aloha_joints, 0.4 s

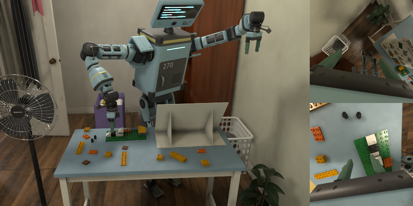R joints 63 108 -100 116 78 -42 -39, 164 -565 86, 0 0 -100, -78 63 0, 52. L joints 122 35 -81 68 98 -115 36, 530 281 512, 0 0 -100, 0 -100 0, 110. Torso joints 500. Base. Camera 1421 -1270 828, -71 59 -38, 64 77 0
[2.129, 0.617, -1.412, 1.190, 1.719, -2.008, 0.628, 1.00, 1.095, 1.882, -1.744, 2.019, 1.360, -0.739, -0.683, 0.47, 0.500, 0.000, 0.000, 0.000]

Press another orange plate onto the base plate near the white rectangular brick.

[2.129, 0.617, -1.412, 1.190, 1.719, -2.008, 0.628, 1.00, 1.117, 1.785, -1.722, 1.649, 1.670, -0.767, -1.016, 0.47, 0.500, 0.000, 0.000, 0.000]
